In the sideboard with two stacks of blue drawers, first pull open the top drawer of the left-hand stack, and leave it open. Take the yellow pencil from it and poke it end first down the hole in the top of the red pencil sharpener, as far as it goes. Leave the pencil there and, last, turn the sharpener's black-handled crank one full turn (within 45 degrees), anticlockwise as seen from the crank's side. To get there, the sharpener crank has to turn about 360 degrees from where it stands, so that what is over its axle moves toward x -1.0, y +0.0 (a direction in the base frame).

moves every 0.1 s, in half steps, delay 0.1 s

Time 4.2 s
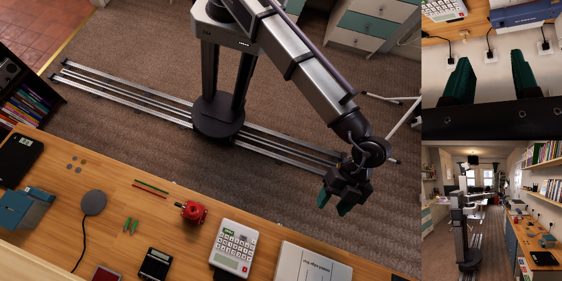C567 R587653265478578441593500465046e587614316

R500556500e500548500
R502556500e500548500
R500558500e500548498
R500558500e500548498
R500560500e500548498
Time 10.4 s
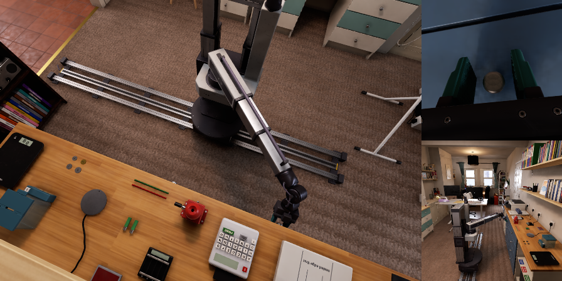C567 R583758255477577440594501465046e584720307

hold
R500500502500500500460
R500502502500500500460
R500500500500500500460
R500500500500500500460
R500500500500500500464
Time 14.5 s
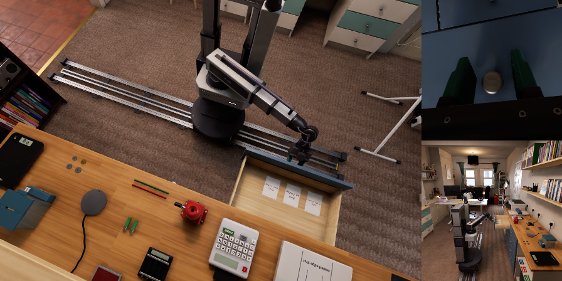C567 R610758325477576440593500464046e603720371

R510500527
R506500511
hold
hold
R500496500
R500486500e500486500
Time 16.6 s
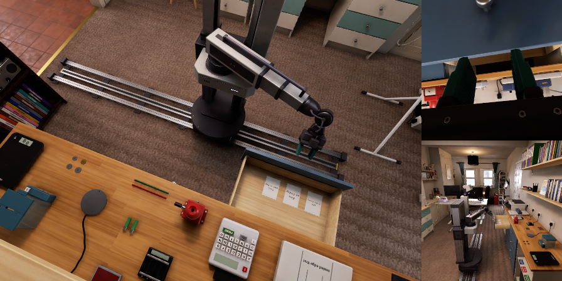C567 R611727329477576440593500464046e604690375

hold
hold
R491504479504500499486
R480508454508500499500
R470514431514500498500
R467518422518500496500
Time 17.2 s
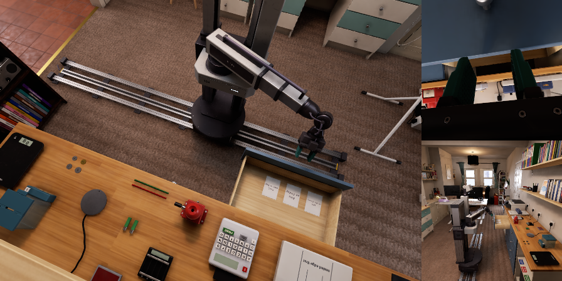C567 R609728325478578442593500464046e602690371

R459520405520502495500
R453518393520502495500
R454518387519500493500
R461516388517498492500
R469514403515498492500
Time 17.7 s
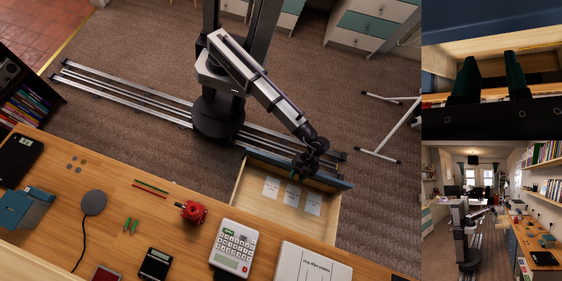C567 R599733301481587455593502464032e594690343

R475510421513500492500
R482508440509500493500
R486504454505500495500
R490502473
hold
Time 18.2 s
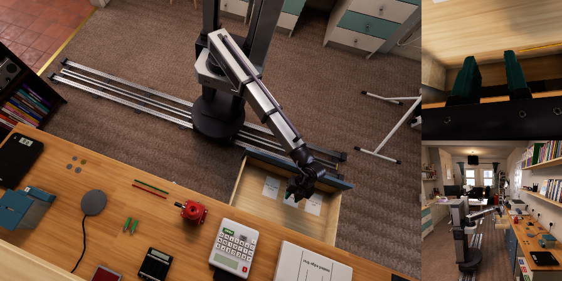C567 R593735282487593465594500465032e588690322

R500500500500500500500
hold
hold
R472498504498504498500
R444496504493508495500
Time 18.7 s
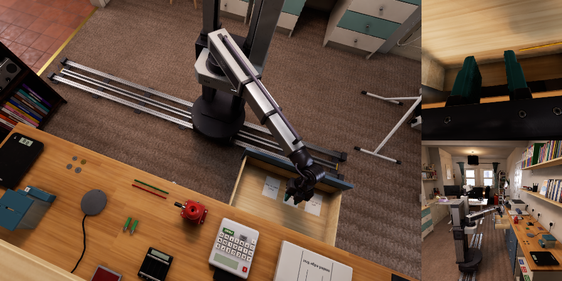C567 R593735281487593465594500465032e587690320

R410496508491512493500
R390494509489514491500
R368492512486518490500
R354490512485520490500
R348490513485520490500
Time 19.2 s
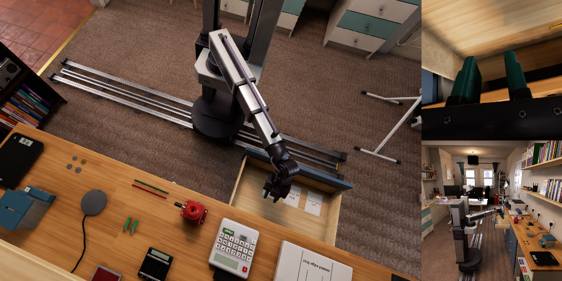C567 R567734283489590458588489454032e567690326

R346490513484520488500
R351490516484520488500
R350488523485522490500
R354484538481524493500
R360482555479524493500
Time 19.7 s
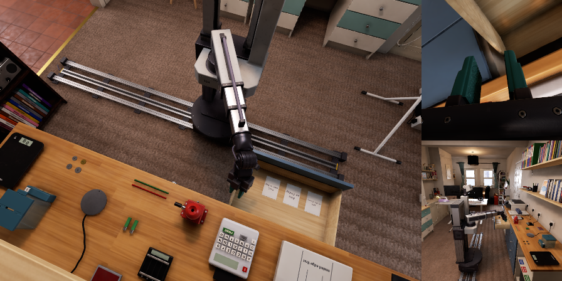C567 R533732287490586449579476443032e534690336

R364480571479524495500
R365480575479526495500
R367480575479526495500
R367480573479526495500
R360478572479528497500
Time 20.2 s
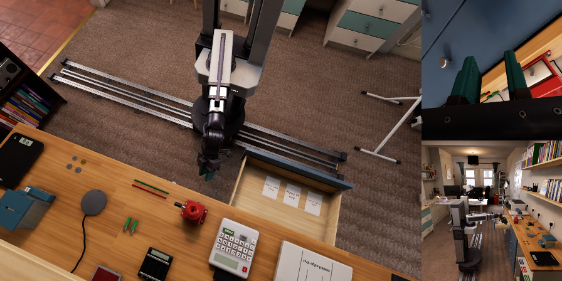C567 R496727305482575437562459433032e509690358

R360480572481530496500
R362488569487530496500
R362496567493532493500
R360500568497534492500
R356500568497536494500
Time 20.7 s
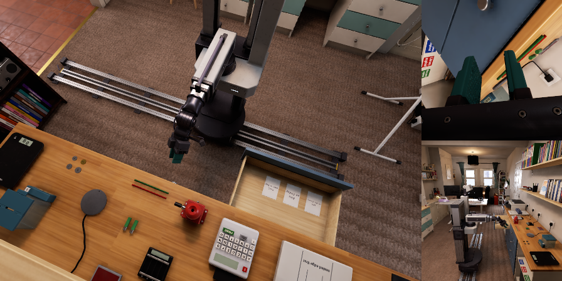C567 R461724323470569434541447426032e488690376

R358500570497536494500
R361500576497536494500
R371502588499534496500
R379500601500534500500
R386500610502534502500
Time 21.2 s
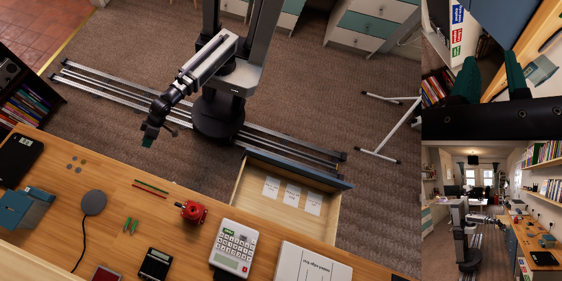C567 R428724342456569443516444419032e467690388

R387500616502534502500
R390502614502534500500
R394500613500534500500
R402498622500534502500
R413500635502534502500
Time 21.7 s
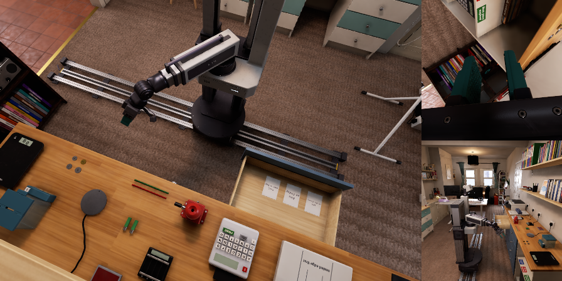C567 R401724371442569457493444418032e451690404

R426502641502534500500
R435502646502534500500
R437500646502534502500
R437498648502534502500
R447500646502532500500
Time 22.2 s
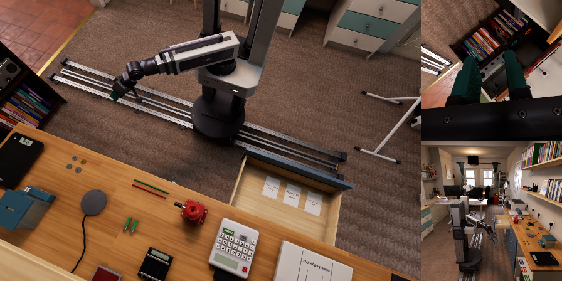C567 R384724406432569475471444423032e441690424

R456500653502534500500
R473500655502534500500
R485500657502534500500
R493500654502532500500
R494500650502532500500
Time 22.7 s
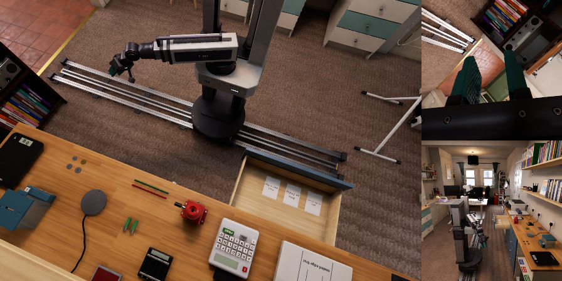C567 R376724444428569494451444433032e436690446

R494500632502528500500
R495500612502524500500
R496500587502520500500
R497500565502516500500
R499500538
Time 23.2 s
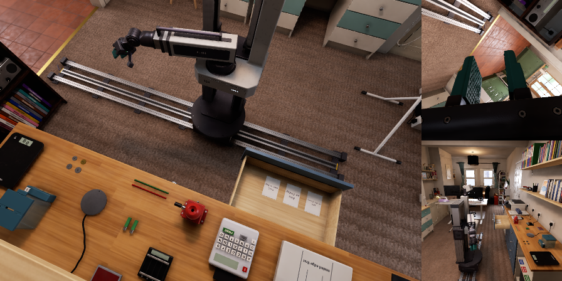C567 R375724472428569509439444444032e435690463

hold
hold
R498500498
hold
hold
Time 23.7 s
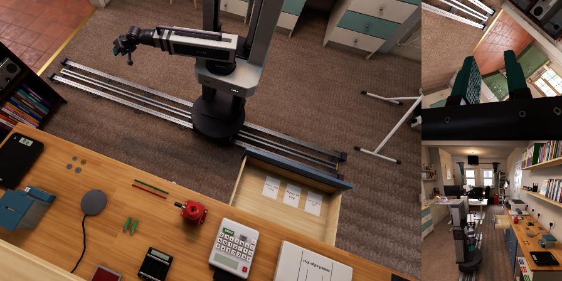C567 R375724475429569511437444445032e435690466

hold
B500503500
B500507500
B500513500
B500518500
B500524500
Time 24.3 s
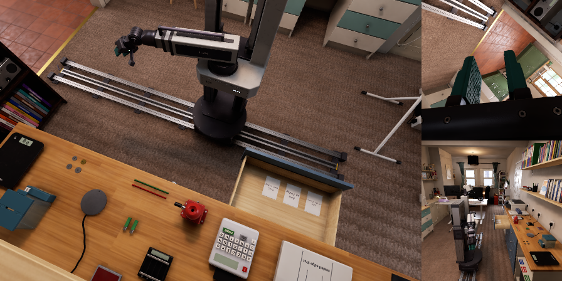C567 R378724474429569511437444445032e437690465

B500529500
B500534500
B500538500
B500542500
B500546500
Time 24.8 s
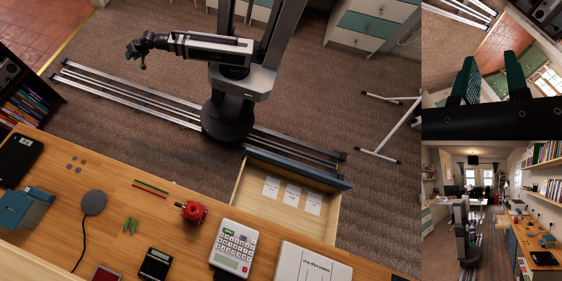C567 R395724468429569511437444445032e453690459

B500551500
B500555501
B500559501
B500562500
B501565500
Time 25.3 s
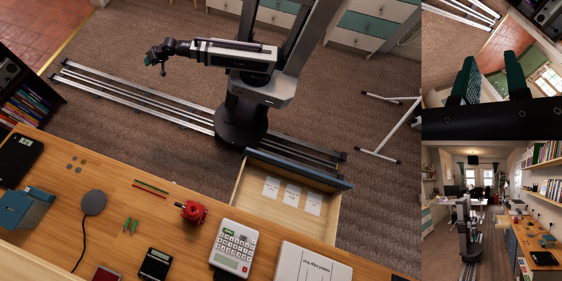C567 R423724457429569511437444445032e479690449

B501567500
B500569500
B500571500
B500573500
B500573500
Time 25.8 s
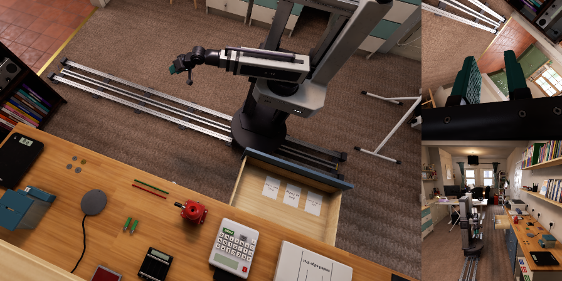C567 R458724444429569511437444445032e513690436

B500575500
B500575501
B501576501
B501574500
B500572500
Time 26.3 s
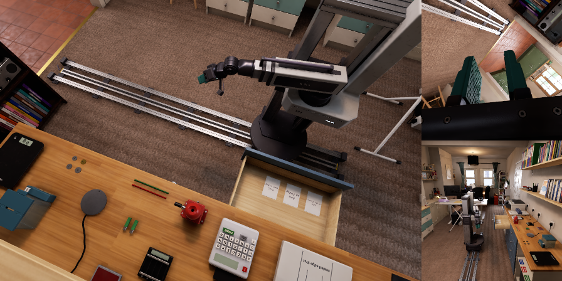C567 R496724429429569511437444445032e552690421

B500571500
B500570500
B500568500
B501566500
B501564500
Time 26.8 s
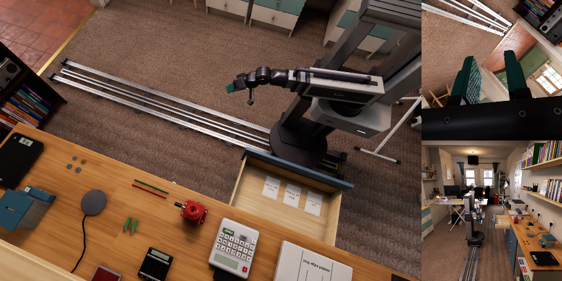C567 R528724417429569511437444445032e588690408

B500561500
B500557500
B500554501
B500550501
B500545500
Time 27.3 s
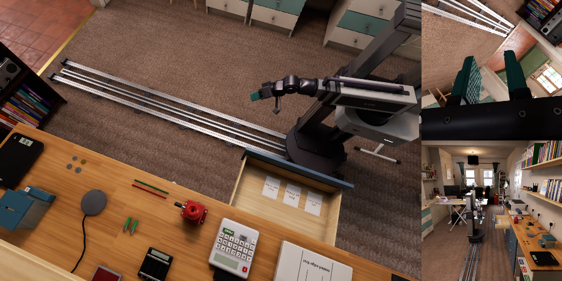C567 R561724404429569511438444445032e618690396

B500540500
B501537500
B501532500
B500526500
B500521500
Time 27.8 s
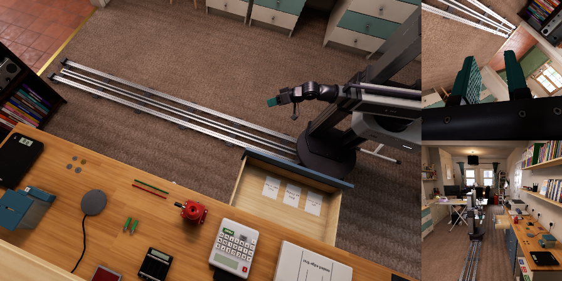C567 R580724397429569511438444445032e638690389

B500516500
B500511500
B500506500
B500502502
B500500509
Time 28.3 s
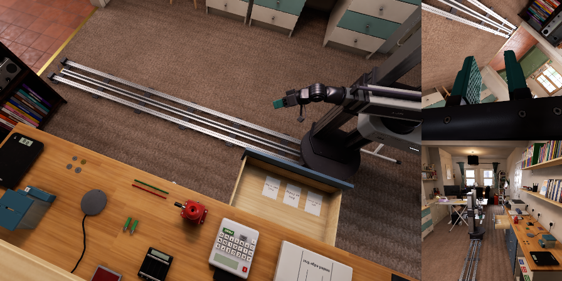C567 R586724395429569511438444445032e645690386

B500499518
B500500528
B500500537
B500500545
B500500552
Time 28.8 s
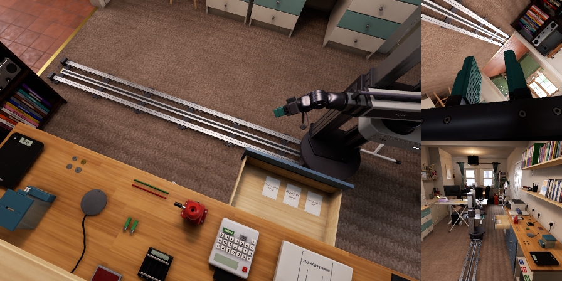C567 R585724381428569504443444439032e645690379

B500501559
B500501565
B500500570
B500500574
B500500577
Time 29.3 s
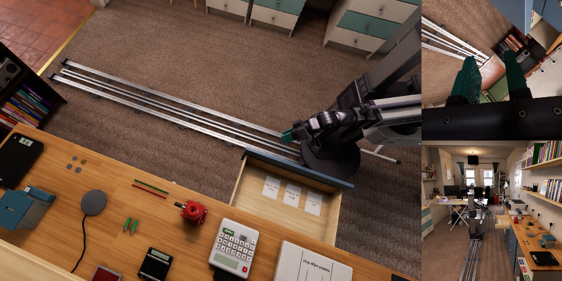C567 R591724346429569487459445427032e649690359

B500500580
B500500582
B500500581
B500500581
B500500580
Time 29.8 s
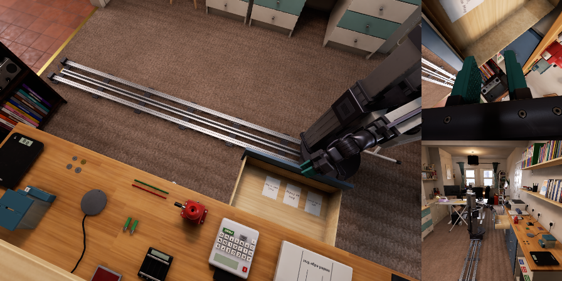C567 R609724305436569466483445419032e660690336

B500500577
B500500572
B500500567
B500500561
B500500554
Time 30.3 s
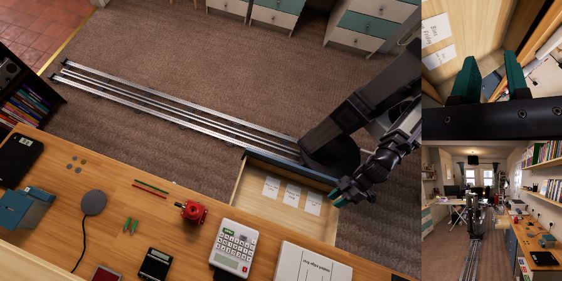C567 R635724275448569450505445417032e677690318

B500500546
B500500538
B500500530
B500500521
B500500511
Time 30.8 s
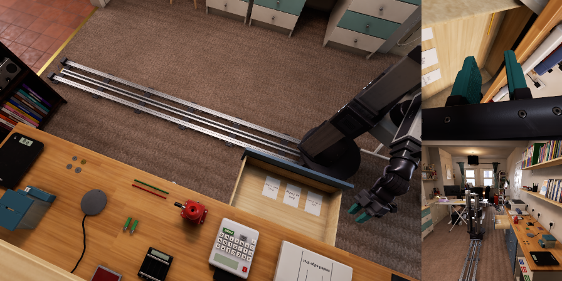C567 R653724262456569443518445419032e689690309

hold
hold
hold
hold
R490504499509496505484
R480510501520490511500
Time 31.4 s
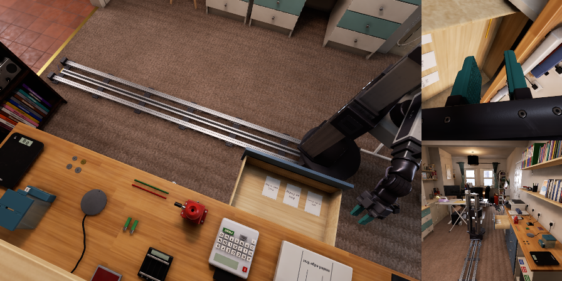C567 R654724261457569443519444419032e690690309

R470516500530484516500
R464516499537480521500
R453514498544476526500
R451514499548474528500
R445510497550474529500
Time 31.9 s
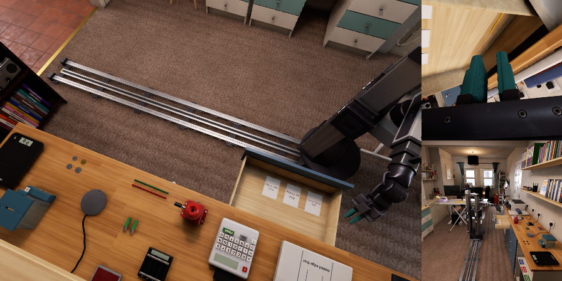C567 R648727261454575453535467412016e685690302

R447504497550474529500
R447500499550474529500
R448496501552474529500
R445494499554474527500
R447492499556476523500
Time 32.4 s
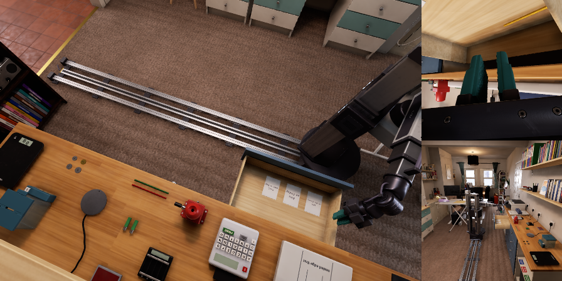C567 R633728260441578477559521422016e677690292

R447490499557478520500
R445486499559480518500
R446484501561482516500
R448480501560482514500
R448474503560482514500
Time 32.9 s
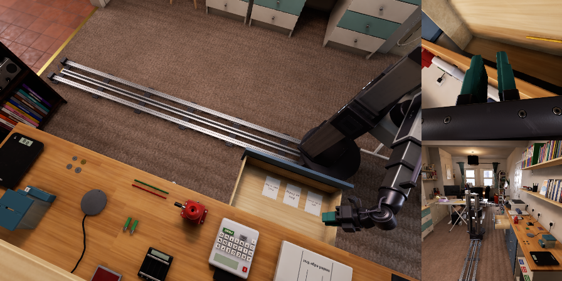C567 R621726260432573499564559451016e668690279

R450470501556484514500
R456468500550486513500
R462470499542488512500
R471476498532490510500
R479482497523492507500
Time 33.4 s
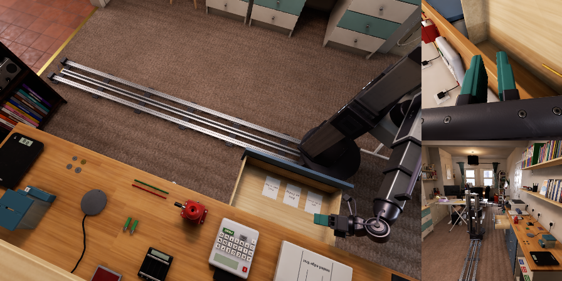C567 R608719261422559522560580498016e661690270

R488488502515496504500
hold
hold
hold
R500500498
R500506498
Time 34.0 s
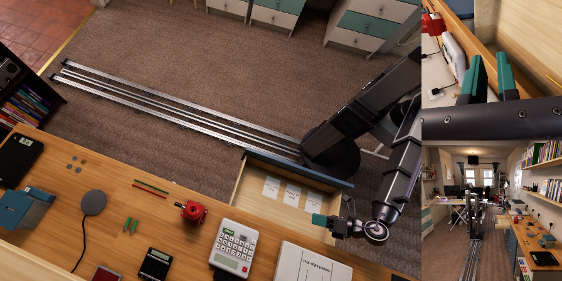C567 R605716261420554526557581509016e659690268

R500516498e500516500
R500528500e502530500
R500540500e500538502
R500552500e498546502
R500562500e496548503
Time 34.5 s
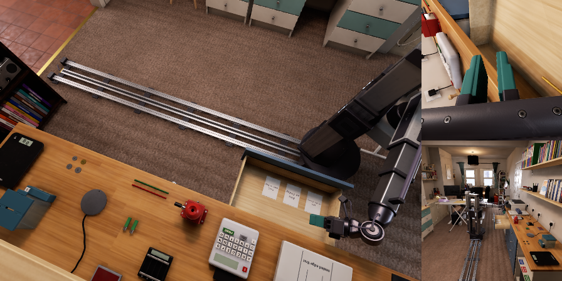C567 R605721261420554526557581509016e659695268

R500560500e498548502
R500558500e498548502
R500554500e500548502
R500554500e500548502
R500556500e500548502
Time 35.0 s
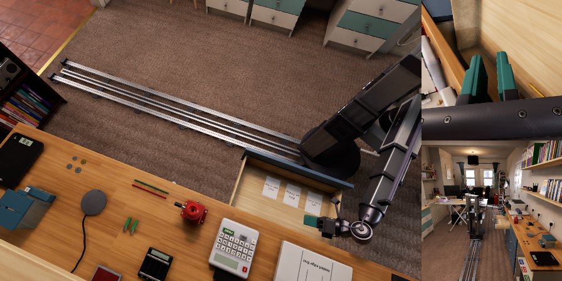C567 R605736261421555526559581509016e659707268

R500556500e500548500
R500556500e500548502
R500554500e500548500
R500554500e500548500
R500556500e500548502
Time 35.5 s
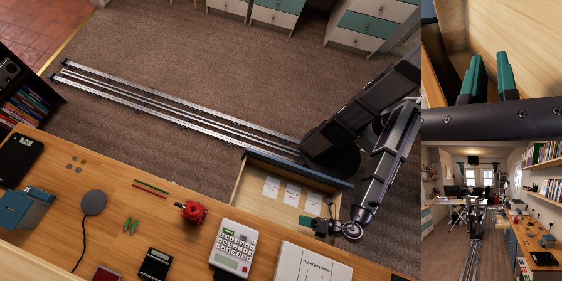C567 R605748261420555526559581509016e659720268

R500556500e500548502
R500556500e500548502
R500552500e502548500
R500544500e504548499
R500532500e504538499
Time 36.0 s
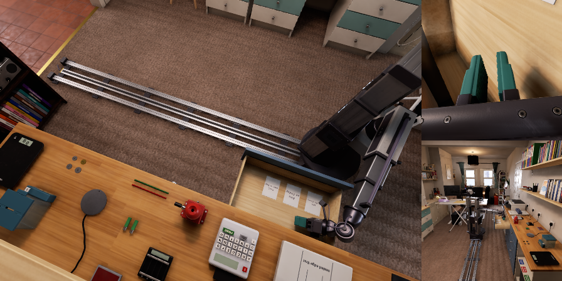C567 R605760261420555526558581509016e659732268

R500516500e502518500
R500502500
hold
R500502500
hold
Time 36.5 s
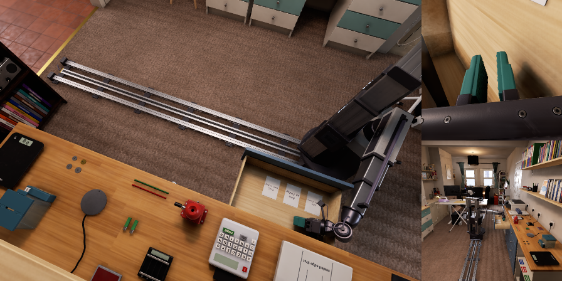C567 R605763261420554526557582509016e659737268

hold
hold
R500498500
R500494500
R500492498
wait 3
R494502487500490498500
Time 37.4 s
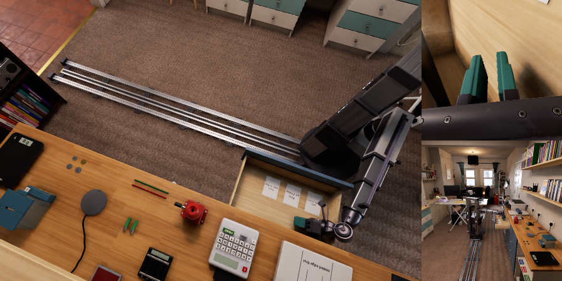C567 R605762260419553526557582509016e659736268

R491506465497478494500
R487508449497468494500
R490508439497462494500
R490506439497460496500
R494506440494464497500
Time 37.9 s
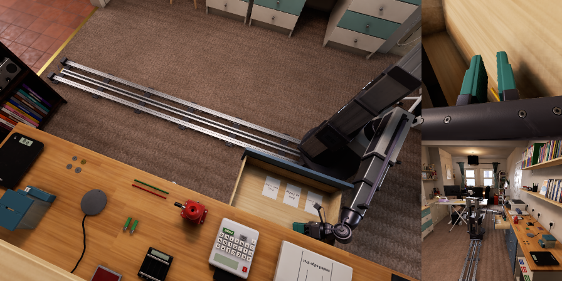C567 R603763253418556513558580517016e658735267

R498508442491466495500
R502506441489468495500
R504506443487470494500
R505506447487474494500
R507502447489472495500
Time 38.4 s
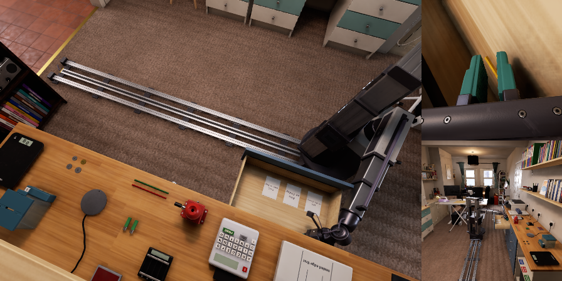C567 R602764239421559486554579529016e656735265

R511502450494470497500
R512502456498470498500
R511502464502472500500
R507498475503478504500
R507498481503482504500
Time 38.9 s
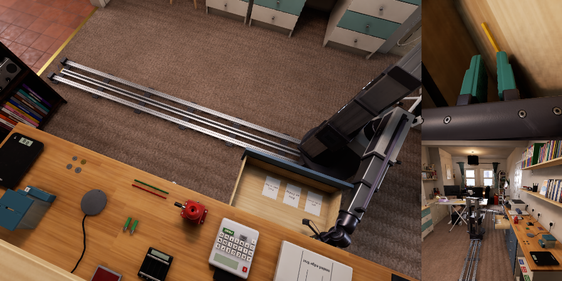C567 R604765226430561463548579538016e654735264

hold
hold
hold
R503502490504490501500
R505504481511480505500
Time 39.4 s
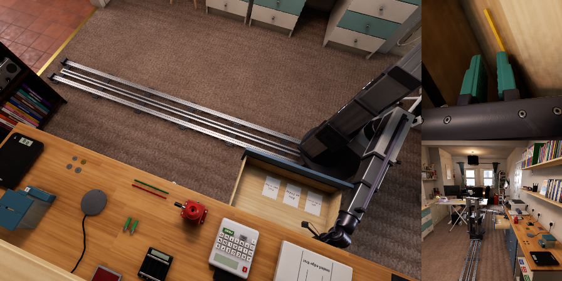C567 R605765223432560458544579543016e654735263

R505506481515476506500
R505506491519478507500
R504506497519480509500
R505508503519484507500
R501506510515492506500
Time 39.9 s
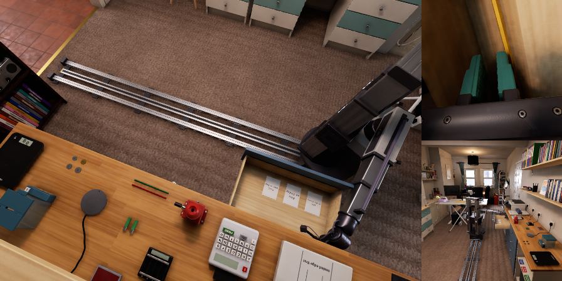C567 R606766220436562455531574559016e653735262

R498504514511500505500
R491500521509506507500
R488502534511512507500
R488502544515516508500
R489502552517520508500
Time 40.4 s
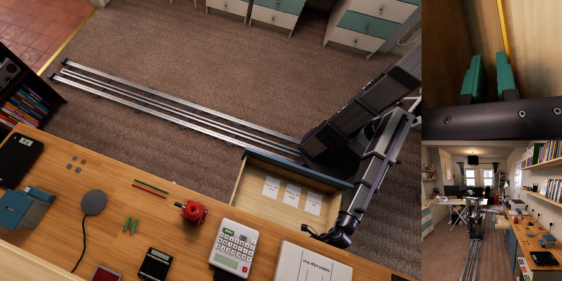C567 R606766225433563461527569567015e653735263

R491502556519520507500
R494502559519522505500
R496500561519524505500
R499502565519526504500
R501500564521524503500
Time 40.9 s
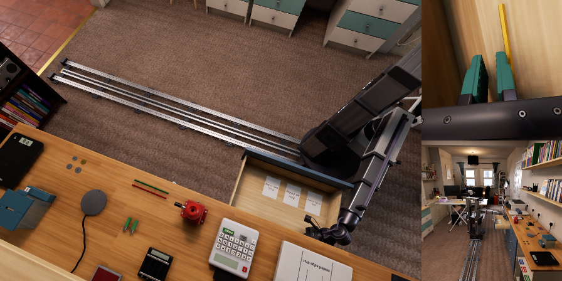C567 R604767238425564484535560572015e656735266

R505502564520524501500
R507502564520526499500
R511502563518528498500
R512502559516528498500
R512500557514528498500
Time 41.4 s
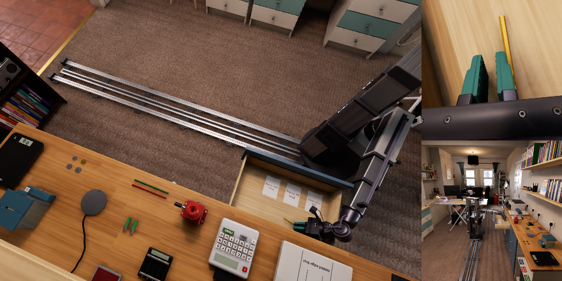C567 R606767254424564510550549571013e658735269

R512500547510526499500
R509500537506522499500
R499490524503518508500
R490480514500512516500
R489482506500506514500
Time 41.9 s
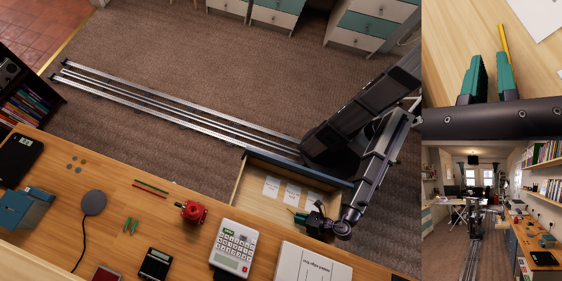C567 R608766264428563529564545562016e658735270

hold
hold
hold
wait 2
R500496500
R500484500e500484500
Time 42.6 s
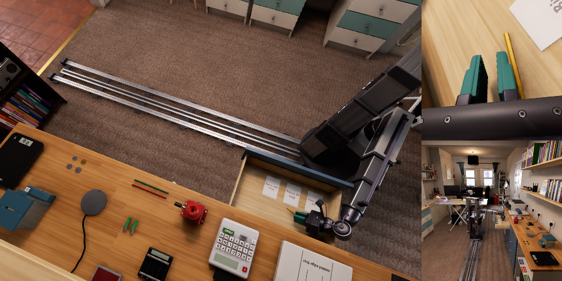C567 R607764265425558531563549561016e658735270

R500468500e500468500
R500450500e502458500
R500440500e504452497
R502440500e504450499
R500442500e502452500
